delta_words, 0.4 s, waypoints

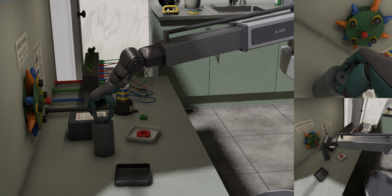R -166 552 1360, 1 100 0, -99 1 12, 25, tips 15 26 122, 24 65 123, 6 67 123, -8 28 65, -17 31 57. Camera 1486, -1 33 94, 100 2 0

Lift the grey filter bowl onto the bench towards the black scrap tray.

R down 1 open 4t500497500i500503500m500503500l501500501
